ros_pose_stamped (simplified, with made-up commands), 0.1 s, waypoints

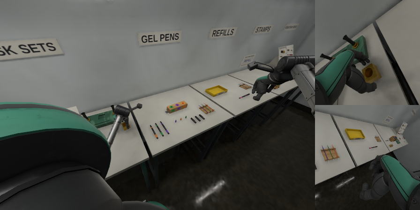R 728 -92 267, 0 -1 -100, 100 9 0, 26, tips 16 19 107, 16 76 108, 6 43 75, -10 40 66, -22 39 60. L 343 508 38, 0 0 -100, -34 -94 0, 63, tips 15 -8 124, 24 -86 126, 7 -86 125, -10 -40 66, -21 -39 59. Base. Head 35 38. Camera 83 50 580, 63 45 -63, 57 -82 -2
right_pose: {position: {x: 0.7277, y: -0.0924, z: 0.2673}, orientation: {x: 0.675, y: 0.738, z: -0.004, w: 0.001}}
right_gripper: {position: 0.0262}
right_thumb: {thumb_x: 0.0159, thumb_y: 0.0185, thumb_z: 0.1067}
right_index: {index_x: 0.0161, index_y: 0.0760, index_z: 0.1080}
right_middle: {middle_x: 0.0062, middle_y: 0.0434, middle_z: 0.0746}
right_ring: {ring_x: -0.0100, ring_y: 0.0402, ring_z: 0.0660}
right_little: {little_x: -0.0215, little_y: 0.0393, little_z: 0.0596}
left_pose: {position: {x: 0.3433, y: 0.5081, z: 0.0382}, orientation: {x: 0.985, y: -0.171, z: -0.001, w: 0.001}}
left_gripper: {position: 0.0633}
left_thumb: {thumb_x: 0.0149, thumb_y: -0.0077, thumb_z: 0.1241}
left_index: {index_x: 0.0237, index_y: -0.0861, index_z: 0.1256}
left_middle: {middle_x: 0.0065, middle_y: -0.0859, middle_z: 0.1253}
left_ring: {ring_x: -0.0100, ring_y: -0.0399, ring_z: 0.0659}
left_little: {little_x: -0.0215, little_y: -0.0392, little_z: 0.0594}
base: {forward: 0.0000, left: 0.0000, turn_left: 0.000}
head: {pan: 0.611, tilt: 0.656}

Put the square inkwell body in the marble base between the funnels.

right_pose: {position: {x: 0.7276, y: -0.0926, z: 0.2677}, orientation: {x: 0.675, y: 0.738, z: -0.004, w: -0.002}}
right_gripper: {position: 0.0268}
right_thumb: {thumb_x: 0.0160, thumb_y: 0.0184, thumb_z: 0.1068}
right_index: {index_x: 0.0158, index_y: 0.0761, index_z: 0.1080}
right_middle: {middle_x: 0.0062, middle_y: 0.0431, middle_z: 0.0741}
right_ring: {ring_x: -0.0101, ring_y: 0.0394, ring_z: 0.0655}
right_little: {little_x: -0.0213, little_y: 0.0393, little_z: 0.0597}
left_pose: {position: {x: 0.3430, y: 0.5081, z: 0.0328}, orientation: {x: 0.984, y: -0.176, z: 0.000, w: 0.001}}
left_gripper: {position: 0.0635}
left_thumb: {thumb_x: 0.0149, thumb_y: -0.0076, thumb_z: 0.1241}
left_index: {index_x: 0.0237, index_y: -0.0862, index_z: 0.1256}
left_middle: {middle_x: 0.0065, middle_y: -0.0868, middle_z: 0.1252}
left_ring: {ring_x: -0.0100, ring_y: -0.0399, ring_z: 0.0650}
left_little: {little_x: -0.0211, little_y: -0.0392, little_z: 0.0590}
base: {forward: -0.0001, left: 0.0000, turn_left: 0.001}
head: {pan: 0.611, tilt: 0.655}
